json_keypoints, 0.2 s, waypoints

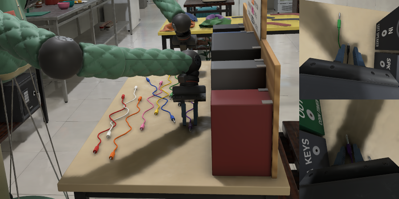R 846 -260 20, 2 -50 -86, -100 -5 0, 25. L 793 473 72, 7 50 -87, 99 -15 0, 25. Base. Camera 946 -1605 567, -16 93 -32, 99 15 -7
{"right": {"points": [843.6, -199.6, 123.3, 869.0, -259.1, 19.7, 823.9, -261.3, 19.7]}, "left": {"points": [785.0, 413.7, 176.1, 815.7, 469.9, 72.1, 771.2, 476.5, 72.3]}, "base": [0.0, 0.0, 0.000]}

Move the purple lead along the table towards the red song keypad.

{"right": {"points": [843.4, -199.2, 120.3, 869.0, -258.4, 16.6, 824.0, -260.6, 16.6]}, "left": {"points": [784.6, 413.8, 176.5, 815.4, 469.9, 72.5, 770.8, 476.5, 72.6]}}
